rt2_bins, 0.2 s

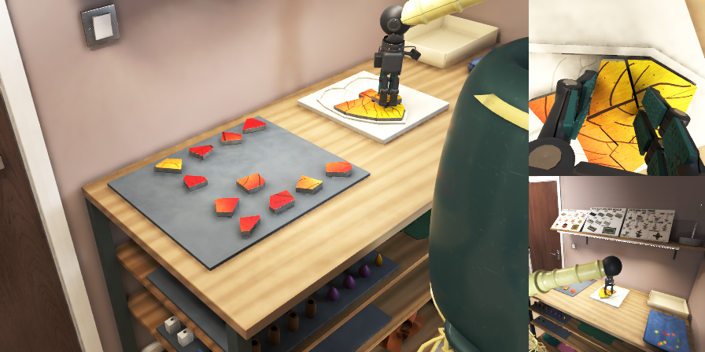R 678 -500 61, 0 1 -100, -63 77 1, 54. Base. Camera -217 861 855, 60 -57 -56, -70 -71 -3

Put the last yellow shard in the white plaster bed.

0 128 128 124 129 128 128 152 128 128 128
